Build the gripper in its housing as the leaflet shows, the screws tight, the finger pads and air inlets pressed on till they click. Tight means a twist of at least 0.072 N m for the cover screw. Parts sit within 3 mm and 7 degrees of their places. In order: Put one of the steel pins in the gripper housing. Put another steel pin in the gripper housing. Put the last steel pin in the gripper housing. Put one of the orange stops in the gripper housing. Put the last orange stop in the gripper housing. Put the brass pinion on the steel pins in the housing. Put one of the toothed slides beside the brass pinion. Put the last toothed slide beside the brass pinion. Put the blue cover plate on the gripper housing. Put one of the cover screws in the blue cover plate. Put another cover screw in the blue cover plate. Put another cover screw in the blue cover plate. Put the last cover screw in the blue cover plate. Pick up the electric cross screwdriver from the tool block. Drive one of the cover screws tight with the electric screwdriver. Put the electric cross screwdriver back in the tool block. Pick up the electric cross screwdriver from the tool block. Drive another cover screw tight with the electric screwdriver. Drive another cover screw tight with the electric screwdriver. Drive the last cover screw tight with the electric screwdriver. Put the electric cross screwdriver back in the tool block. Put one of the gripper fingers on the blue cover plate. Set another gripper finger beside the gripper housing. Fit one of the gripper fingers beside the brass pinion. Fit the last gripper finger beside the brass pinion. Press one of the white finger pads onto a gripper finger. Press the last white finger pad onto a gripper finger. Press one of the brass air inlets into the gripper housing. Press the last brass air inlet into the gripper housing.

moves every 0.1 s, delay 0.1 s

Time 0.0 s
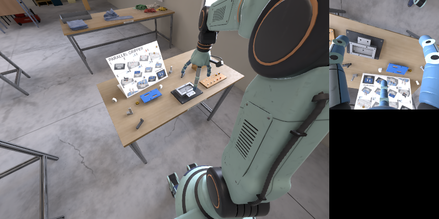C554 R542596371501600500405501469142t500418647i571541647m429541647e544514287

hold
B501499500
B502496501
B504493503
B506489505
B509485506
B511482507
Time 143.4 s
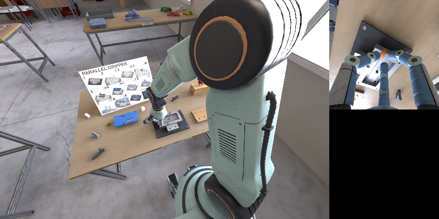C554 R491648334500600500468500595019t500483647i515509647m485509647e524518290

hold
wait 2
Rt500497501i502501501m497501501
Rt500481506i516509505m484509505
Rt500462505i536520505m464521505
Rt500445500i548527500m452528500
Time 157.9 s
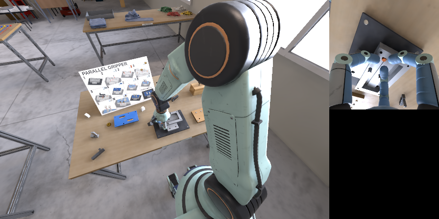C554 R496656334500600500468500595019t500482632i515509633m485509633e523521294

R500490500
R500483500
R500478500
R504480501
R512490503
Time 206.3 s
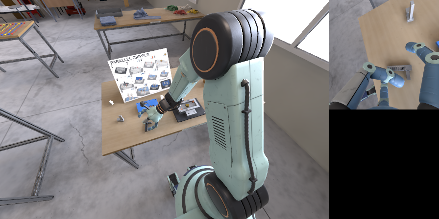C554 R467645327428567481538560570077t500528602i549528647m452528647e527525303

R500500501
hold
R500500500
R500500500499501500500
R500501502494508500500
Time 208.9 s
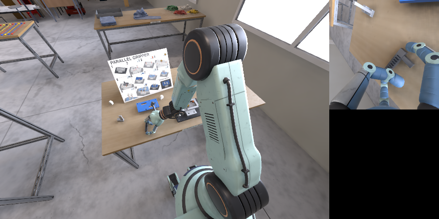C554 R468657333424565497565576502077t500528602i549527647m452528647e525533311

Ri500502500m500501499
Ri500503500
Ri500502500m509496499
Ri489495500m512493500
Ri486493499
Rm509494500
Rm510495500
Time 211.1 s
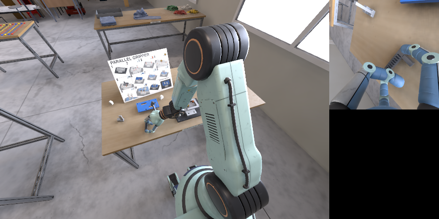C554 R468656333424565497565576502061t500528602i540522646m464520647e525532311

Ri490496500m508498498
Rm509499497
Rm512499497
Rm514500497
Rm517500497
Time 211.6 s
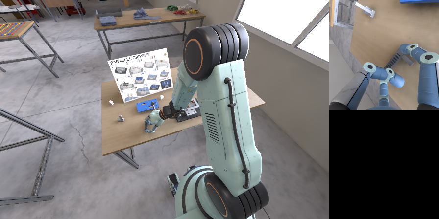C554 R468656333424565497565576502059t500528602i540520647m464519647e525532311

Rm517501497
hold
hold
hold
R500496500
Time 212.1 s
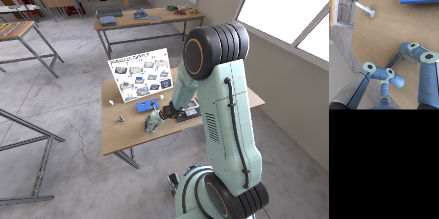C554 R468656333424565497565576502060t500528602i542520648m467521647e525532311

R500492500
R500490500
R500491500
R500494500
hold
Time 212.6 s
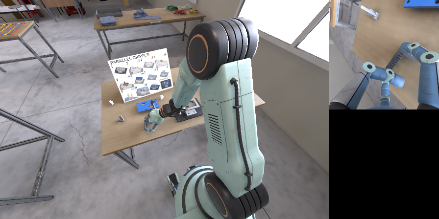C554 R468651333424565497565576502061t500528602i543520648m468523647e526529307

hold
hold
R499493497499499500500
R497487493498497500500
R494485482495493498500
R492485472492490497500
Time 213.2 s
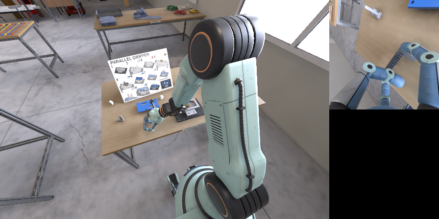C554 R467649331424565495565576502061t500528602i543520648m468523647e527527305

R492488468491488496500
R495493465490486494500m493497501
R498497465490486492500
R500499466490486491500
R503500468491485490500
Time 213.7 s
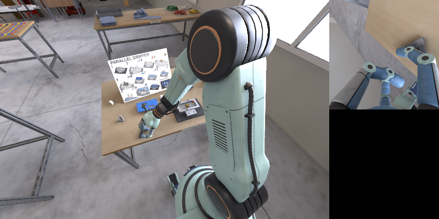C554 R465644313435569467571570505049t500528602i531518647m472519646e525523299

R507501470493486489500
R510502473494486488500
R512503476495486487500
R514504479496486486500
R515505482498487485500
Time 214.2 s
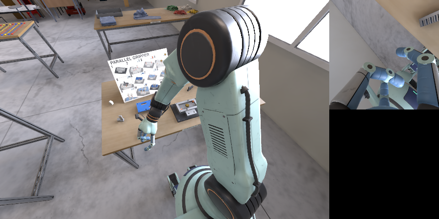C554 R469644297463574444582554517051t500528602i530518646m468519646e520523296

R516506487500487485500
R517505490502487485500
R516505495504488485500
R515505498505489485500
R514506502506489486500
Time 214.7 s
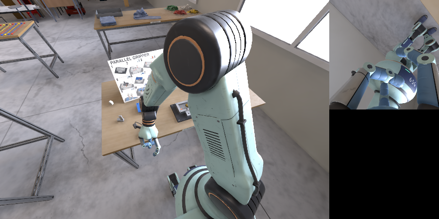C554 R481648290502581441588527540051t500528602i530518646m468519646e513525293

R513506505507489487500
R511505508508490488500
R509505510510491489500
R507505513511491489500
R505504515512490490500
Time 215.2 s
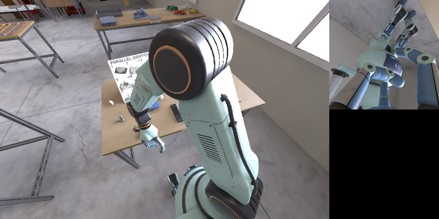C554 R488651295531585458582499558051t500528602i530518646m468519646e507527292

R502504517513491491500
R499504518514491493500
R496503520515491494500
R494503521516491495500
R490503522517491496500
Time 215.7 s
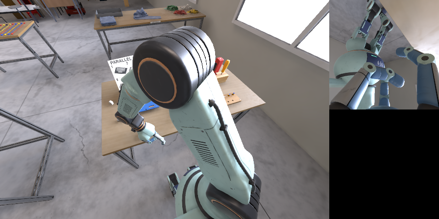C554 R488653305548586483570474566051t500528602i530518646m468519646e502528289

R487503522517492497500
R484503522517492499500
R482503521517491500500
R479503520517492501500
R477505518516492503500
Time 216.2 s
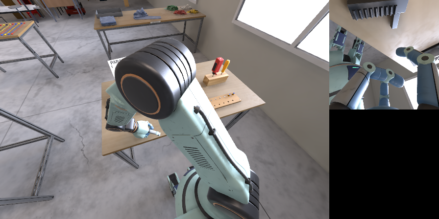C554 R481654318552584519558450564051t500528602i530518646m468519646e495531286

R476509516515492504500
R478513513513493504500
R486514508508496502500
R494514503503498501500
R499509501501499501500
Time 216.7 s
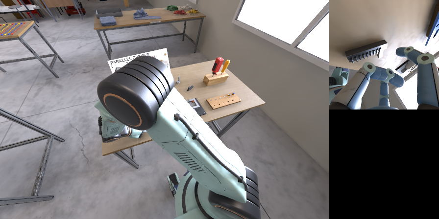C554 R469660327544578544554437557051t500528602i530518646m468519646e487539285

R500503500
hold
hold
R500494500
R500487500
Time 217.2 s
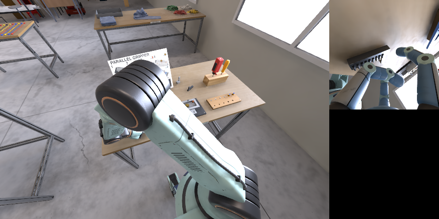C554 R469661327543578545554438557051t500528602i530518646m468519646e486539285

R500477500
R500470500
R501474500
R501483500
R500492500
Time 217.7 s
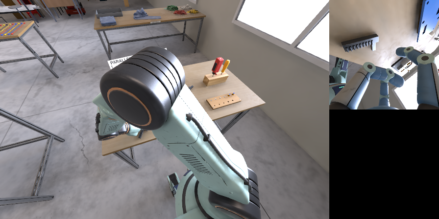C554 R469649327543578545554438557051t500528602i530518646m468519646e493531282

hold
hold
hold
B500502500
B500507500
B500512500
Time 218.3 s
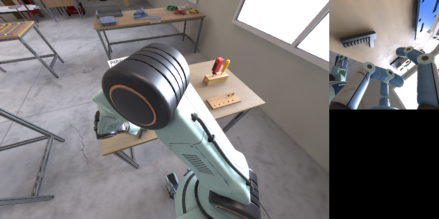C554 R469647327543578545554438557051t500528602i530518646m468519646e492531282

B500517500
B500521500
B500524500
B500528501
B500531501
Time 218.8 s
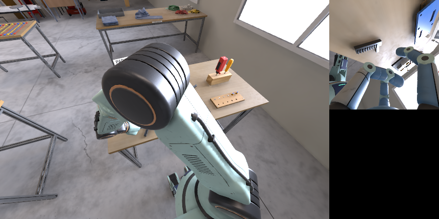C554 R469647327543578545554438557051t500528602i530518646m468519646e492531281

B500533500
B500534500
B500536500
B501536500
B501536501
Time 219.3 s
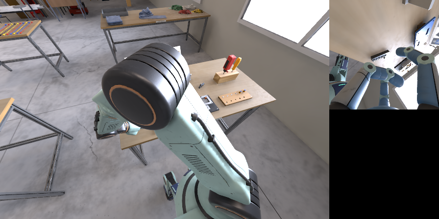C554 R469647327543578545554438557051t500528602i530518646m468519646e493531282

B500535501
B500534500
B500531500
B500529500
B500525500
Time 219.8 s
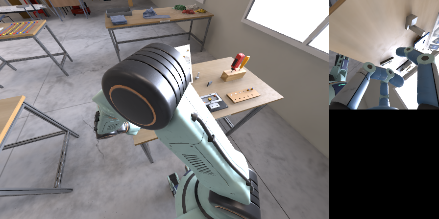C554 R469647327543578545554438557051t500528602i530518646m468519646e494531282

B500521500
B500517501
B500513501
B500508500
B500504500
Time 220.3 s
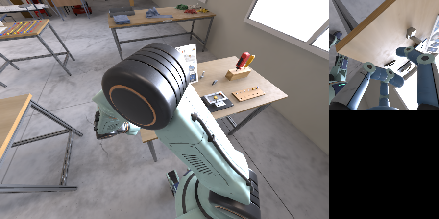C554 R469647327543578545554438557051t500528602i530518646m468519646e494531282

hold
hold
hold
hold
Ri509504500m492504500
Ri513507501m487507501
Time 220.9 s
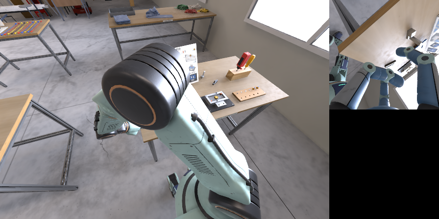C554 R469647327543578545554438557051t500528602i530518646m468519646e493531282

Ri513507501m487507501
Ri512507500m490506500
hold
hold
hold
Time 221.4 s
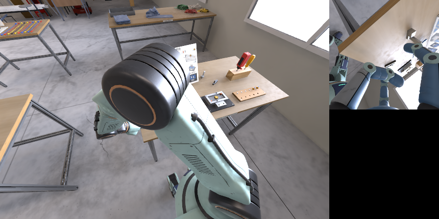C554 R469647327543578545554438557074t500528602i546527647m453527647e493531282

hold
Rm499500500
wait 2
R503498500498499499500
R508496499495498497500
R514497498490497495500
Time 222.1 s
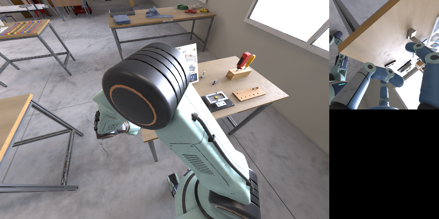C554 R470647327543578544553438558077t500528602i548528647m452528647e494530282

R520500496485495494500
R523503495482493493500
R524503494480493494500
R523504493479493495500
R521504493480492497500
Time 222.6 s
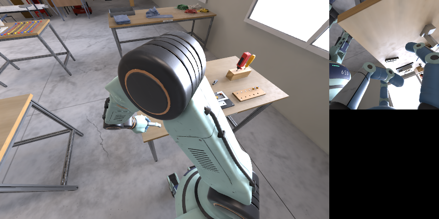C554 R482648324549584523538456581077t500528602i548528647m451528647e501527286

R519504493481492499500
R517503492481493500500
R515503492483493501500
R514503492483493502500
R513502493483492503500
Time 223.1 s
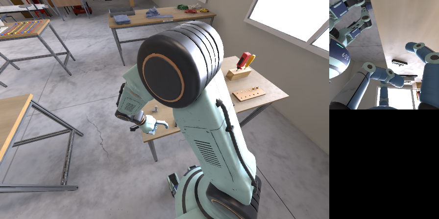C554 R492650318547588500524487596077t500528602i548528647m451528647e507526290

R512502493484492505500
R511502492484492506500
R510502493484492508500
R509502494485492509500
R509502493485491511500
